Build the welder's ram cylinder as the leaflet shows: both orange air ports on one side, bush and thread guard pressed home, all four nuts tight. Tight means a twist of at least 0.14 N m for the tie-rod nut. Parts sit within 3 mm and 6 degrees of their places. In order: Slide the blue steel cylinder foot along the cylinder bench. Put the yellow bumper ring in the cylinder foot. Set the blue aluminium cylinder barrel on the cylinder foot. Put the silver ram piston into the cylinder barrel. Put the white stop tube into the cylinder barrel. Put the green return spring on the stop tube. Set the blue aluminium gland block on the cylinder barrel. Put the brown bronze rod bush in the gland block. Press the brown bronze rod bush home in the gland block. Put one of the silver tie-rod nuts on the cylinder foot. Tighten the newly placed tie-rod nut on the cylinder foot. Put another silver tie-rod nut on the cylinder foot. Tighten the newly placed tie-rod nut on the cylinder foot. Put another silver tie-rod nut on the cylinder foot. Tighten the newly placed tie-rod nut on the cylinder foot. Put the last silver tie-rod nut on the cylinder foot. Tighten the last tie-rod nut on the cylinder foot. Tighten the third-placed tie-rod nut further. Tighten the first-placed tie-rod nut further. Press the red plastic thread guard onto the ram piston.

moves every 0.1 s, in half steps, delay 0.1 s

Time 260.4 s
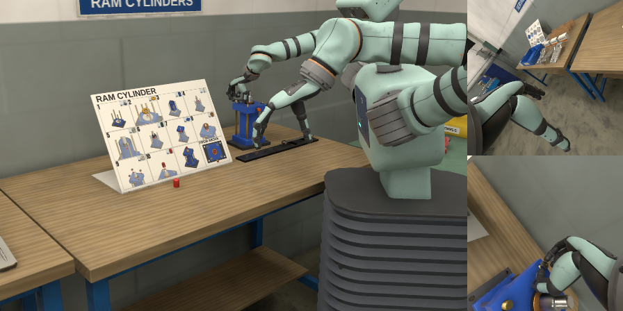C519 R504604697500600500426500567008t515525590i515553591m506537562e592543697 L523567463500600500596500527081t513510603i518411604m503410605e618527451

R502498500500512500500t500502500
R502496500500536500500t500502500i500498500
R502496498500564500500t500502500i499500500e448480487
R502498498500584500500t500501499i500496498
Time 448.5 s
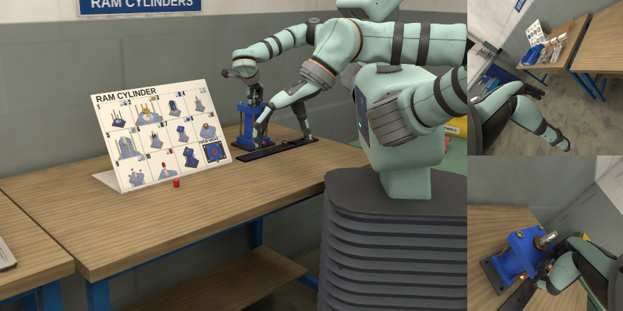C519 R520604679500600500556500583003t516527590i515548591m505538553e570538689 L523567463500600500596500527081t513510603i518411604m503410605e618527451

R502498500500536500500t500501500i500499500
R502498498498570500500i500499500
R500498498500590500500t500501500
R500498498500598500500
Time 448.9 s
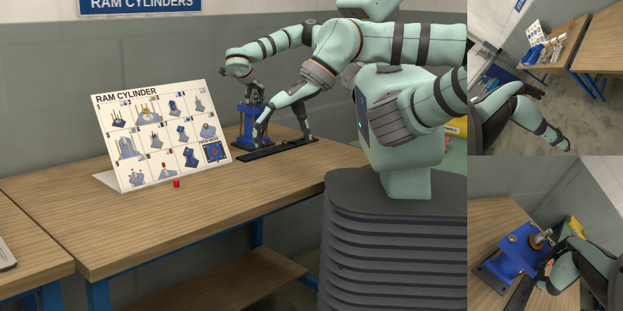C519 R519604679500600500587500549004t516526591i515549591m505538553e565540688 L523567463500600500596500527081t513510603i518411604m503410605e618527451

R500498498500602500500
R502498500500602500500
R500498500500600500500t501502499
R500500500500600500500i500498499
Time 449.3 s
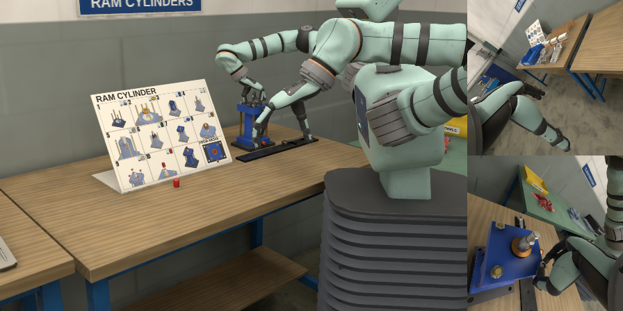C519 R519604678500600500596500474005t516526591i515549591m505538553e565547690 L523567463500600500596500527081t513510603i518411604m503410605e618527451

R500500502500602502500t501503499
R500498502500602502500
R500498502500594502500i500498499
R500498502498580502500t501503499i500497499
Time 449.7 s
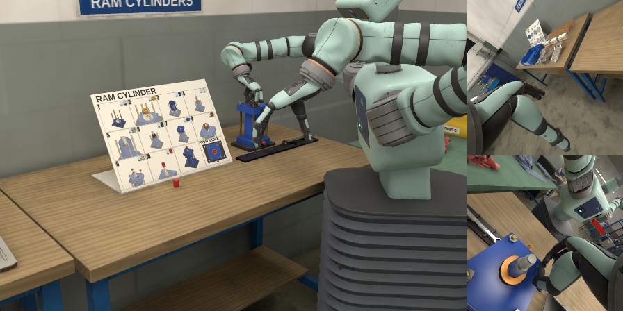C519 R518604679501600501552500414004t516526591i515549591m505538553e575552695 L523567463500600500596500527081t513510603i518411604m503410605e618527451

R502496500498548502500
Rt501504499
R502498500
hold
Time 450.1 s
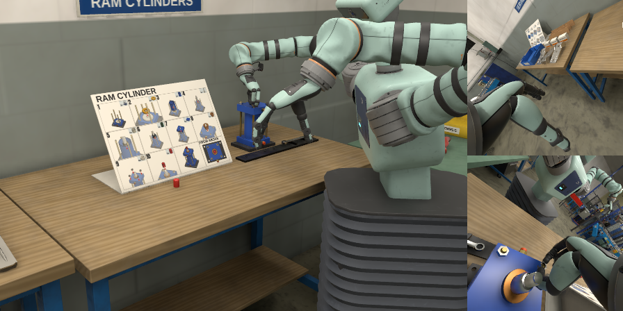C519 R518604679500600500532500405004t516527591i515549592m505538553e579552697 L523567463500600500596500527081t513510603i518411604m503410605e618527451

Rt501501499i500500498
R504500501t500496500i499505499m500499502
R506500503500494500500t499495500i499507499m500500505
R506500501500464500500t499495500i499507500m500500505
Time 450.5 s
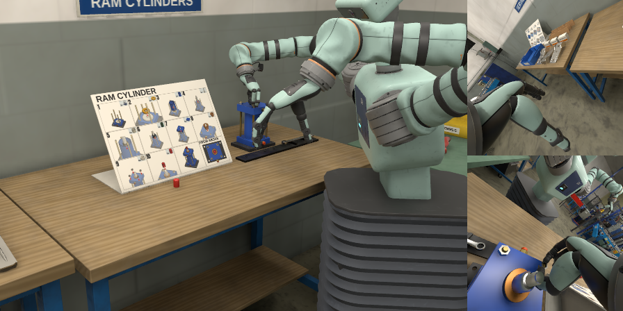C519 R518604679500600500534500406008t516524590i515553590m505537555e579552697 L523567463500600500596500527081t513510603i518411604m503410605e618527451

R502498498500432500500t498498500i499504501m500500505
R500498498502412500500m500500504
R502496498502400500500i500500501m500499504
R504496497500396500500
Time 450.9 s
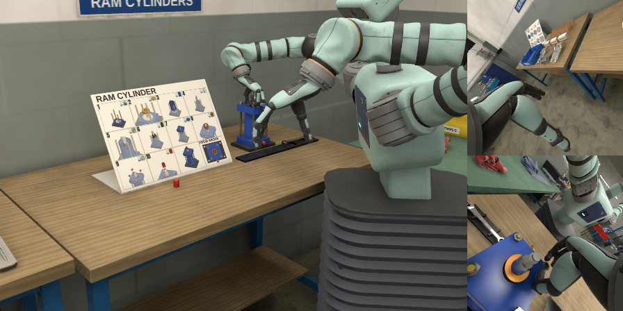C519 R519604679500600500583500444012t514522590i514557591m505537561e569551693 L523567463500600500596500527081t513510603i518411604m503410605e618527451

R504496497500396500500
R504496499502396500500
R502496500502396500500
R502496500502396500500
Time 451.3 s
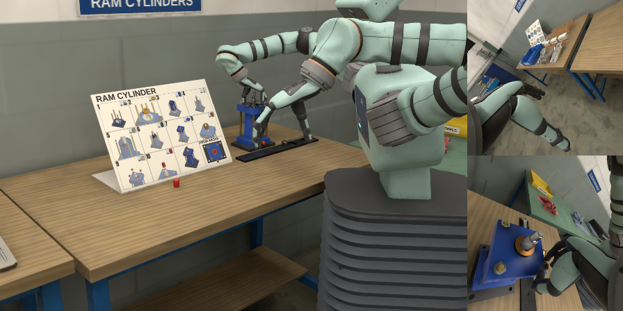C519 R519604679500600499598500519011t514522590i514556592m505536562e564544689 L523567463500600500596500527081t513510603i518411604m503410605e618527451

R502496502502398500500
R504496501500406500500
R504496501500420500500
R502498500500452500500
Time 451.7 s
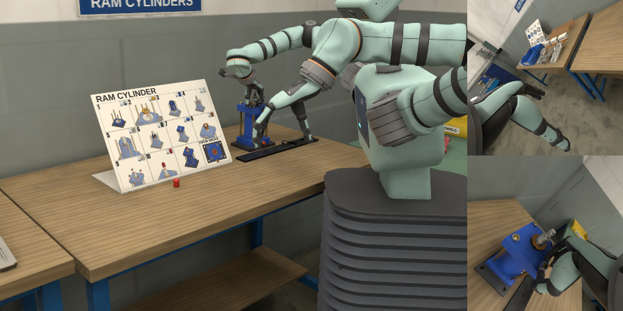C519 R519604679500600500561500579011t514522590i514556592m505536562e569540690 L523567463500600500596500527081t513510603i518411604m503410605e618527451

hold
hold
hold
R502496500500504500500t500503500i500497500
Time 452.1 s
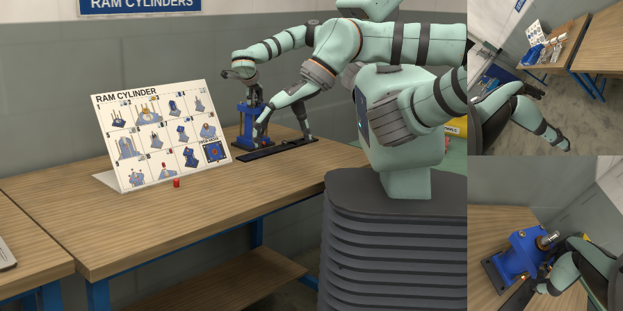C519 R519604679500600500556500583011t514522590i514556592m505536562e569540690 L523567463500600500596500527081t513510603i518411604m503410605e618527451

Rt500505500i500495500
R502496500500504502500
R502498500500508502500i500496500
R502498500500536500500i500497500
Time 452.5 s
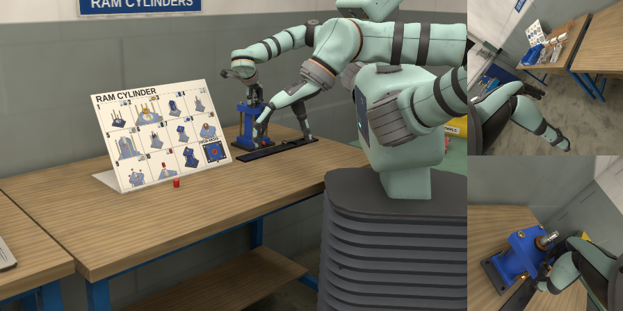C519 R519604679500600500559500580005t514526591i515552592m505536562e569540690 L523567463500600500596500527081t513510603i518411604m503410605e618527451

R502498500500568500500t500498499i500498499
R500498500500588500500t501505497i502493496m500500499
R500498498500596500500t502512493i503488492m500500497
R502498498500600500500t502514493i503486492
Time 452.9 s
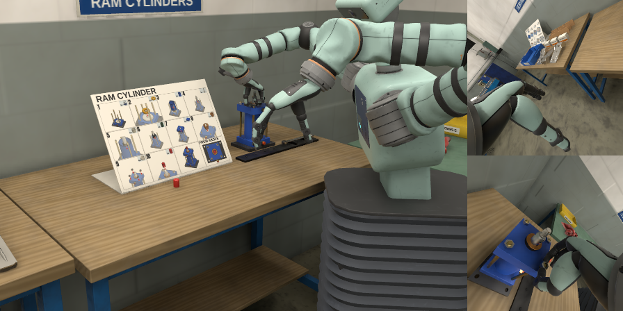C519 R519604679500600500595500530002t514528589i516549591m506536561e564543689 L523567463500600500596500527081t513510603i518411604m503410605e618527451

R502498500500600500500t502512494i502488493m500500497
R502496500500600500500t502512495i501488494m500500497
R502496500500602500500t502510496i502490495
R502498500500602502500t501509496i502491496m500500497
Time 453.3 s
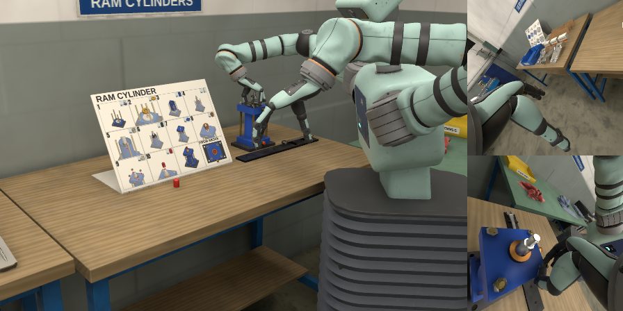C519 R518604679500600501589500455001t515528589i515548591m506536557e567550692 L523567463500600500596500527081t513510603i518411604m503410605e618527451

R502498500500598502500t501507497i501493497
R502496502498592502500t501505498i501494498m500500497
R502496500498580502500t501504498i500495498
R502498500500548502500t501503498i501496498
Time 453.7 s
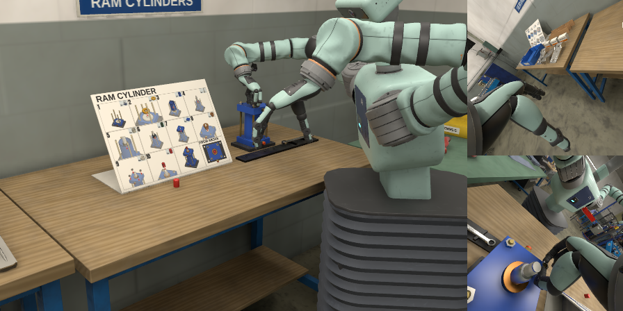C519 R518604679500600500539500408002t514527590i515548591m506536554e578553697 L523567463500600500596500527081t513510603i518411604m503410605e618527451

Rt501502499i501498499m500501499
Ri500498499
Rt501501500i500498499m500501501
Rt500501500i500499500m500500501
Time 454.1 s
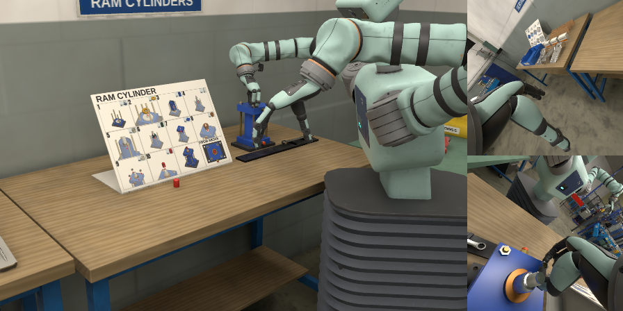C519 R518604679500600501533501406004t515526590i515549591m506537554e579553697 L523567463500600500596500527081t513510603i518411604m503410605e618527451

hold
R502498500500494500500t500500499i501500500m500500499
R502498500500464500500t500499500i500501500m500500499
R502498500500432500500t500498500i500502500
R502498498500412500500t500497500i500503499e445490477
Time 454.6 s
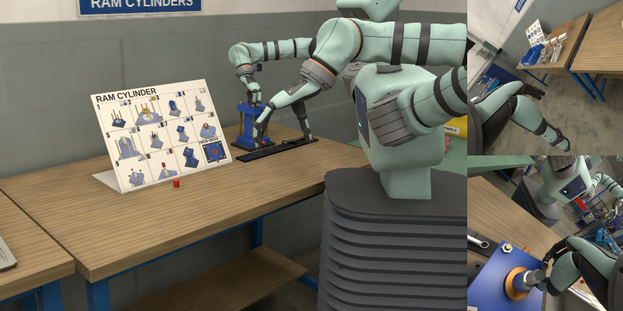C519 R518604679500600500550500414005t514526590i516550592m506537554e574554696 L523567463500600500596500527081t513510603i518411604m503410605e618527451

R502498498500400500500t500496500i500504499
R504496497502396500500t500498500i500504499
R504496497502396500500m500500501
R504496499502396500500i499502500m500499504
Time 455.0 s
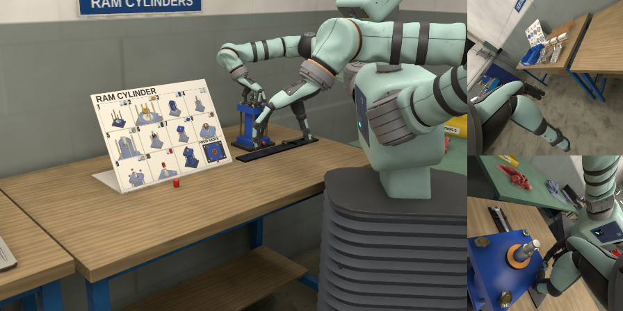C519 R518605679499600500596501471011t514522590i516555591m506537553e565548691 L523567463500600500596500527081t513510603i518411604m503410605e618527451

R504496501502396500500m500499506
R504496501502396500500i499501501m500499506
R502496500502398500500t500500501m500500505
R502496500500406498500
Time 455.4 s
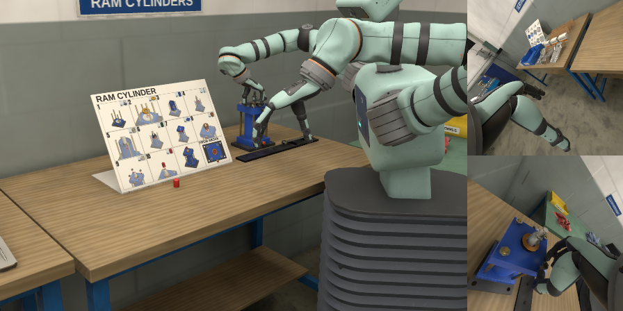C519 R519604679499600500588501548011t514522590i515556591m506536560e566542689 L523567463500600500596500527081t513510603i518411604m503410605e618527451

R502496502500422498500
R502498500500454500500
R502498500
hold
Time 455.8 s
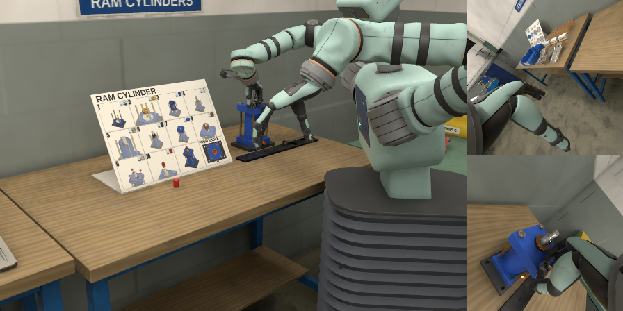C519 R519604679500600500556500583011t514522591i514556592m506536562e569540690 L523567463500600500596500527081t513510603i518411604m503410605e618527451

hold
R502498500500490500500t500505500i500495500
R504496499500484500500
R504496501500490502500i501495500
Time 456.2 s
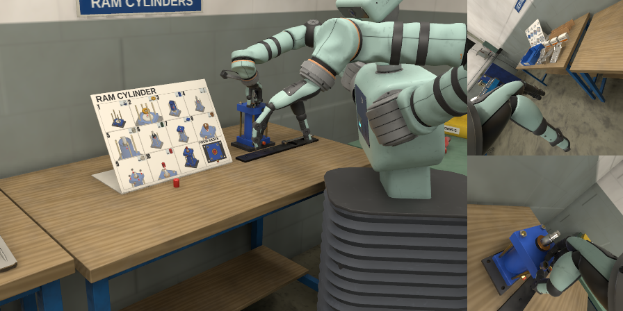C519 R519604679500600500551500586008t514524591i514554592m506536562e570540690 L523567463500600500596500527081t513510603i518411604m503410605e618527451

R502498500500502502500i500497500
R502498500500536500500t500501500i500498500
R502498500500570500500t500502500
R500498498500592500500t501501498i501496498
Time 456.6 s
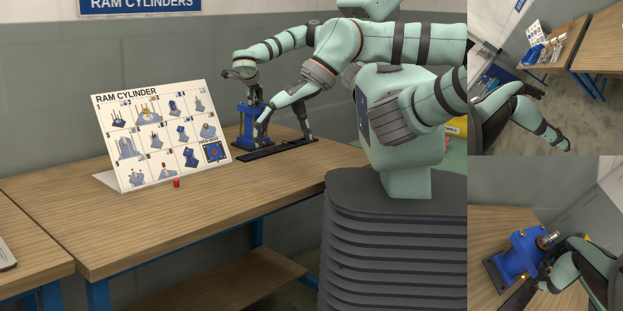C519 R519604679500600500565500576004t514527591i515551592m506536562e567541689 L523567463500600500596500527081t513510603i518411604m503410605e618527451

R500498500500602500500t501508495i502490494m500500498
R502498500500606500500t502512492i503485491m500500497
R502498500500606500500t501510495i502489494
R500496500500606500500t502509496i502490495m500500497
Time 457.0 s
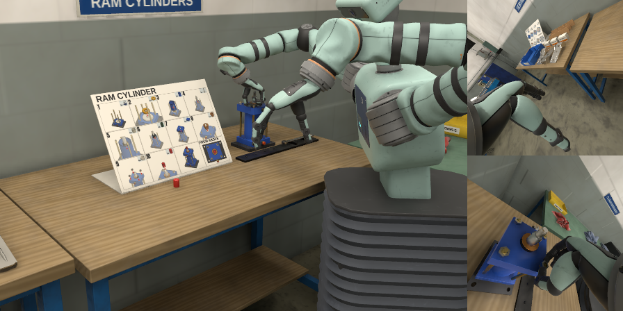C519 R519605679500600500600500508001t514528589i516548591m506536560e564546690 L523567463500600500596500527081t513510603i518411604m503410605e618527451

R500496500500604500500t502507497i501492496m500500497
R502496500500604502500t502506498i501493497
R502496502500604502500t501505498i501494498m500500497
R502496502498598502500t501504498i501496498
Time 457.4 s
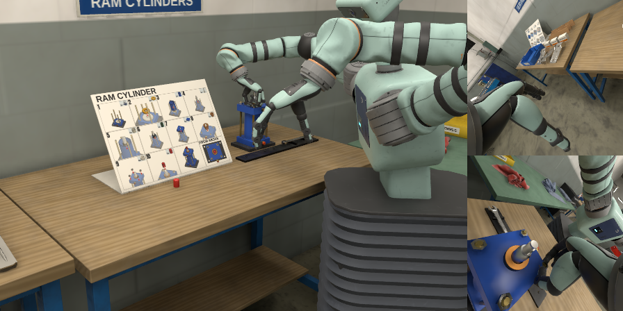C519 R518604679500600501575500434002t514528590i515548591m506536556e572553695 L523567463500600500596500527081t513510603i518411604m503410605e618527451

R502496502498584502500t501503499i501497499m500500498
R502496500498550502500t501502499m500501499
R502498500500518502500t501501499i500498499m500501500
R502498500m500501502
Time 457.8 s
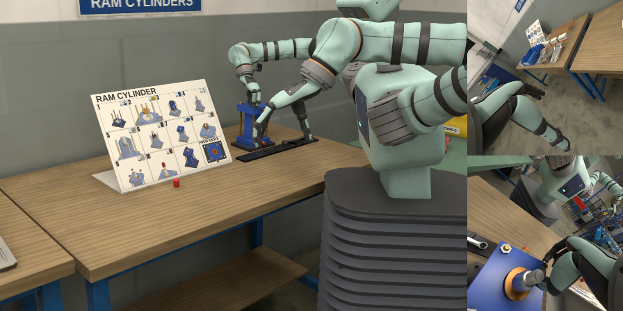C519 R518604679500600500534500406003t514527590i516549592m506537554e579554697 L523567463500600500596500527081t513510603i518411604m503410605e618527451

Rt501501500i500499500m500500503
Rt501501500
Rt500501500m500500499
R502498500500492500500t500500499i500500499
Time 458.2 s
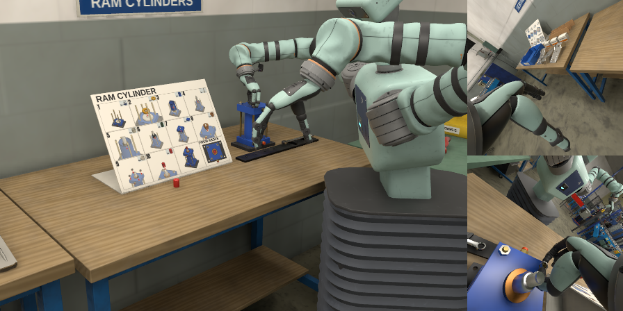C519 R518604679500600501533500406004t514526590i516549592m506537557e579554697 L523567463500600500596500527081t513510603i518411604m503410605e618527451

R504498499500464500500t500499500i500501500m500500498
R504498499500432500500t500498500i500502500
R502498500500412500500t500497500i500503500
R502496498500400500500t500496500i499507499m500500501
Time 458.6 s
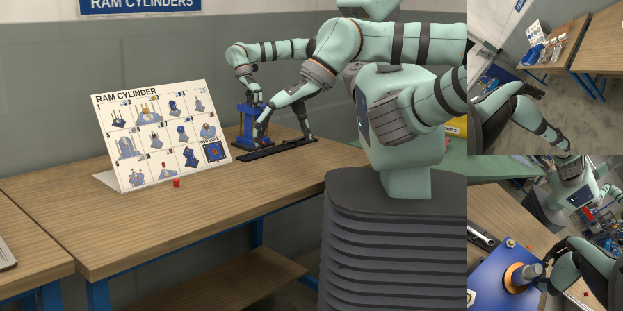C519 R519605679500600500564500423006t514525590i515551592m506537555e571554695 L523567463500600500596500527081t513510603i518411604m503410605e618527451

R502496498500396500500t500498500m500500504
R504496497502396500500i499504500m500500505
R504496497502396500500m500500505
R504496499502396500500m500500504
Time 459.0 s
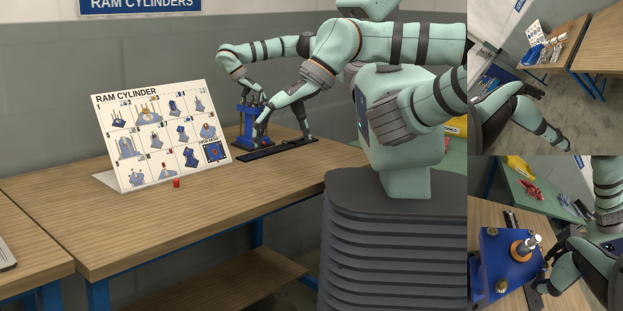C519 R519605679499600500600501491012t514522590i514557591m506537559e565547690 L523567463500600500596500527081t513510603i518411604m503410605e618527451

R504496499502398500500i500499500
R502496500500398500500
R502498502500406500500
R502498502500420500500
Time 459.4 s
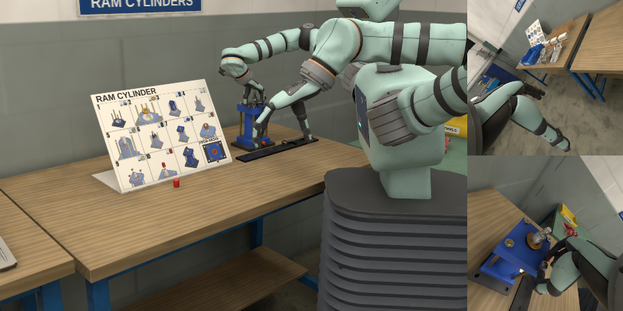C519 R519604679500600500577501564012t514522590i514556592m506537562e567542690 L523567463500600500596500527081t513510603i518411604m503410605e618527451

R502496500500454500500
R502496500500486500500
hold
hold
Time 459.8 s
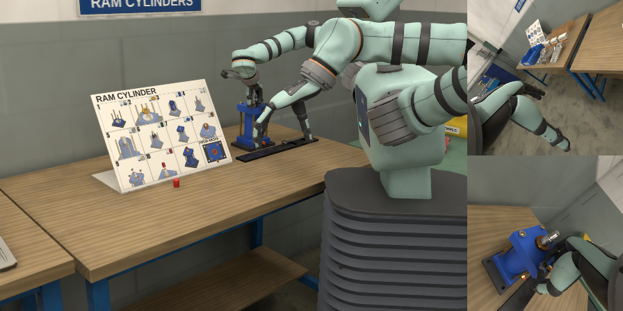C519 R519604679500600500555500584012t514522590i514556592m506537562e570541690 L523567463500600500596500527081t513510603i518411604m503410605e618527451

R502498500500492500500t500503500i500497500
R504498499500484500500t501505500i501495500
R504496501
R502496502500502500500i500496500
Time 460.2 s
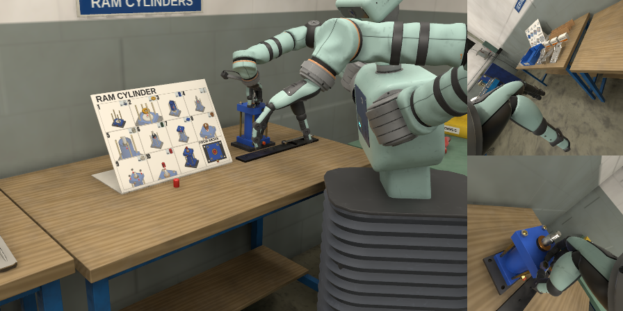C519 R519604679500600500549500587007t514525590i515553592m506537562e571541691 L523567463500600500596500527081t513510603i518411604m503410605e618527451

R502498500500536500500t500502500i500498500
R502498500500570500500t500499500i500499500
R500498500500592500500t500504497i501494496m500500499
R500498500500602500500t502511494i503487493m500500497
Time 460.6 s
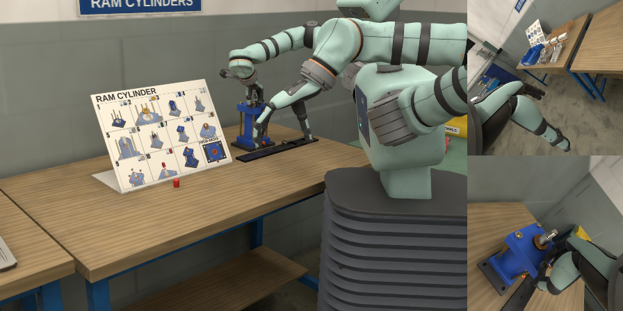C519 R519604679500600500577500564005t514526591i515551592m506537562e566542689 L523567463500600500596500527081t513510603i518411604m503410605e618527451

R502498498500606500500t502515492i503485491
R502496498500606500500t502512494i503488493m500500497
R500496500500606500500t502511495i502489495m500500497
R500498500500606500500t502510496i502490496
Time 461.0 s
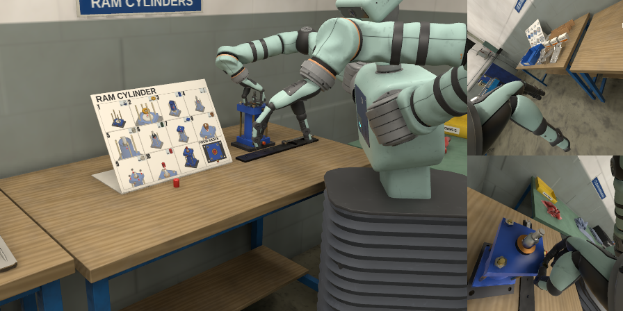C519 R519605679500600500599500488002t515528589i515548590m506537558e565549691 L523567463500600500596500527081t513510603i518411604m503410605e618527451

R500498500500606500500t501508497i501492497m500500497
R502498502500604502500t501506498i500493497
R502498502500596502500t501504498i499495497m500500498
R502498502500582502500t501503499i501496498m500500498
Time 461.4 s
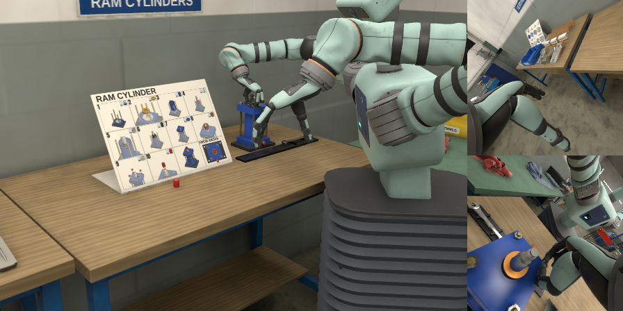C519 R518605679500600501560500420002t515528590i515548591m506537555e575555696 L523567463500600500596500527081t513510603i518411604m503410605e618527451

R502496500500550502500t501502499i501498499m500501498
R502496500i500498499m500501500
Rt501501499m500500501
R502498500i500498499m500499502
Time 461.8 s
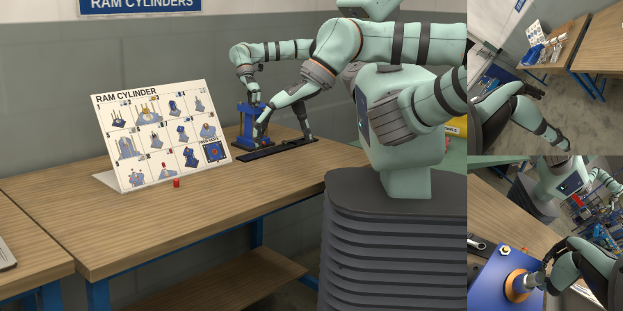C519 R518604679500600500533500406004t515527590i515549592m506538554e579555697 L523567463500600500596500527081t513510603i518411604m503410605e618527451

R502498500500500500500i500499500
Rt500501500m500501500
R502498500500494500500t500499500i500501500m500501499
R502498500500464502500
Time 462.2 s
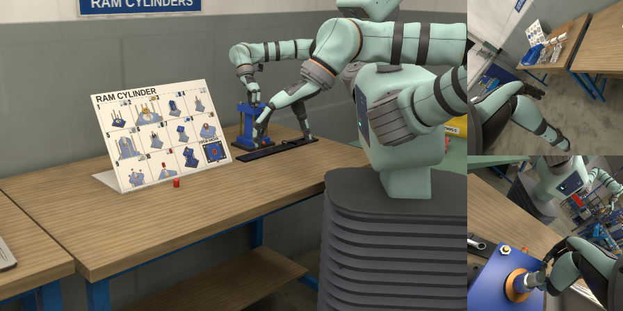C519 R518604679500600500535500406005t515526590i515550592m506538555e579555697 L523567463500600500596500527081t513510603i518411604m503410605e618527451

R504498499500432502500t500498500i500502500m500500499e456498484
R502498498500410500500t500497500i500502500
R502496498500400500500t499496500i499505499
R502496498502398500500t500498500
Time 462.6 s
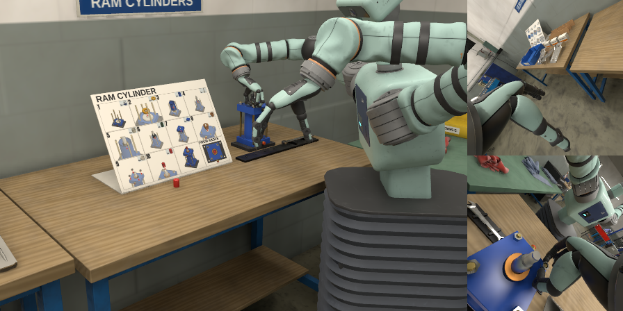C519 R518605679499600499583500445009t515523590i515553592m506538554e569553693 L523567463500600500596500527081t513510603i518411604m503410605e618527451

R504496497502396500500m500500501
R504496497502396498500i500502500m500499504
R504496499502396500500m500500505
R504496499500396500500m499500505
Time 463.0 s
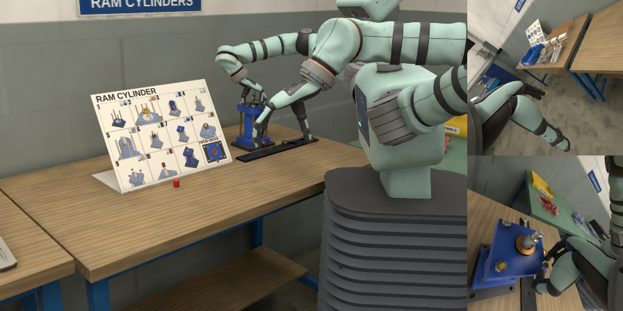C519 R519605679499600500598501520012t515522590i515556591m506537557e564546690 L523567463500600500596500527081t513510603i518411604m503410605e618527451

R504496501500398500500m499500505
R502496502502406500500
R502498502502420500500
R502498500500454500500
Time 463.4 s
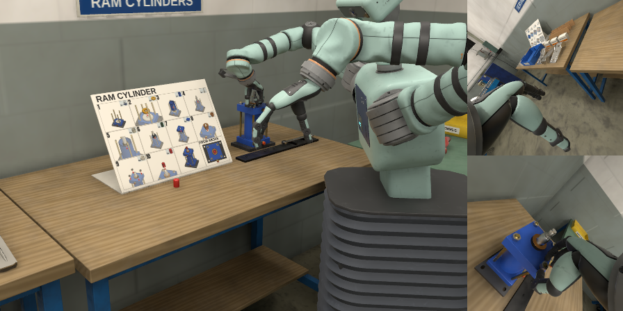C519 R519605679500600500561500579012t515522590i515556591m505537562e569541690 L523567463500600500596500527081t513510603i518411604m503410605e618527451

R502496500500486500500
R502498500500498500500
R502498500
R502496500500500500500t500502501i500498501
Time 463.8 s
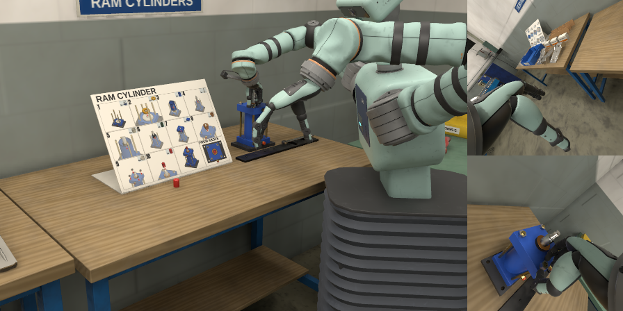C519 R519605679500600500555500583012t515522590i515556591m505537562e569541690 L523567463500600500596500527081t513510603i518411604m503410605e618527451

R502496500500492500500t500505501i500496501
R502498500500484500500i500495500
Ri501495500
R502496500500504500500
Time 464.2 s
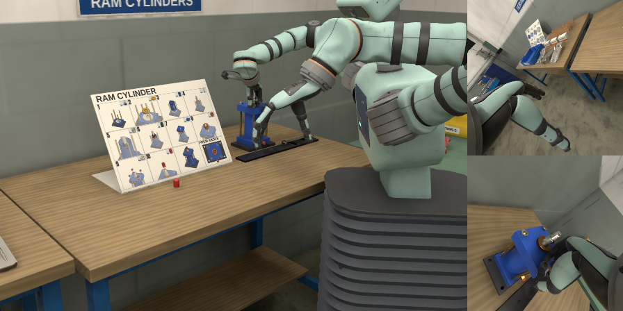C519 R519605679500600500549500587005t515526591i515552592m505537562e570541691 L523567463500600500596500527081t513510603i518411604m503410605e618527451

R502498500500536502500t500501500
R502498500500570502500t500502499
R502498500500592500500t500501498i500496498
R502498500500602500500t501508495i501490494m500500498
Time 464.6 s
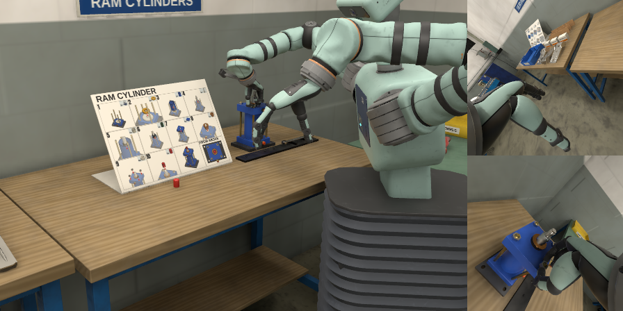C519 R519605679500600500583500556004t514527591i515551592m505537562e566542689 L523567463500600500596500527081t513510603i518411604m503410605e618527451

R502498500500604500500t502513492i503486491m500500497
R502498500498606500500t501510495i502489494
R500496500498606500500i502490496m500500497
R500496500500606500500t501508497i501492497
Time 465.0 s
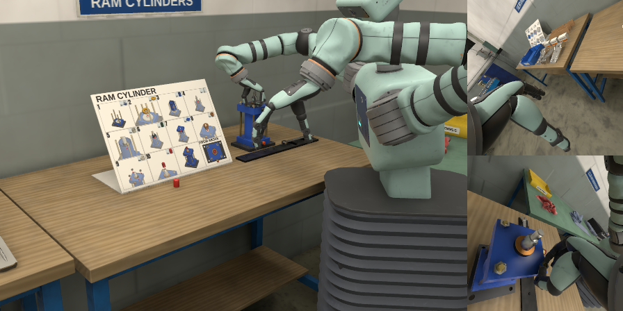C519 R519605679500600500597500478002t514528589i515548591m505537559e565549691 L523567463500600500596500527081t513510603i518411604m503410605e618527451

R502496500500606502500t502506498i502493497m500500497
R502498502500604502500t502505498i501494497
R502498502500596500500t501503499i501496498m500500498
R502496502500584502500t501502499i500497499m500500498
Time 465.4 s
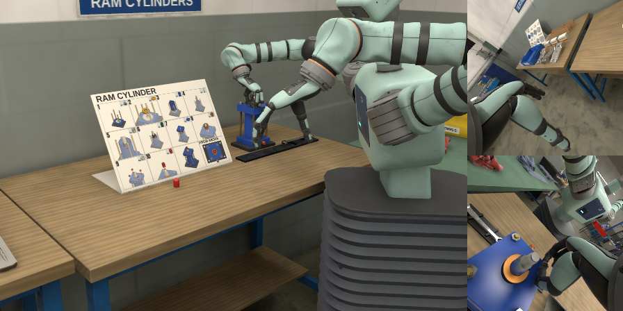C519 R518605679501600501553500415003t514527590i516548591m505537556e575555696 L523567463500600500596500527081t513510603i518411604m503410605e618527451

R502496502498550502500t501501499i500498499
R502496500498516502500i500498499m501500500
R500498500500502502500t501501500i500499499m500500502
Rt501501500m500500503
